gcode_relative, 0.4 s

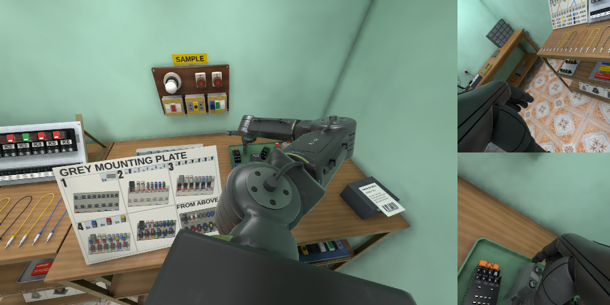R 160 -721 846, 0 0 -100, 3 -100 0, 37, tips 13 7 105, 13 76 107, 5 37 62, -8 34 55, -18 33 50. L 507 257 1162, 0 0 -100, -100 0 0, 81, tips 13 10 103, 18 -89 104, 3 -90 105, -11 -90 102, -24 -88 86. Base. Head -75 43. Camera 73 -81 1402, 19 -71 -68, -97 -26 0

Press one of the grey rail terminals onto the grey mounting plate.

T1 G91 G1 X-0.2 Y0.0 Z-1.5 A0.0 B0.0 C0.0 S43.9
T1 M100 (thumb) 0.0 -7.1 -0.6
T1 M100 (index) 0.0 3.8 -2.1
T1 M100 (ring) 0.0 0.5 1.1
